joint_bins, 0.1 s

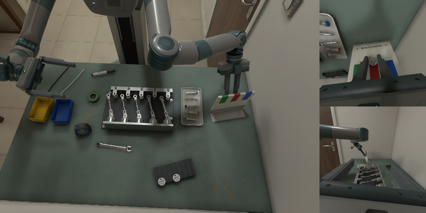R joints 42 25 -25 99 112 -69 136, 601 -15 1079, -5 100 -7, 99 4 -12, 128. L joints 89 10 102 118 -51 -91 -110, 443 679 908, 52 21 -83, -36 93 1, 31. Torso joints 686. Base. Camera 962 418 1711, -44 -7 -89, -18 98 1

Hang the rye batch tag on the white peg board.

128 128 128 128 128 128 128 255 128 128 128 128 128 128 128 57 128 128 128 128
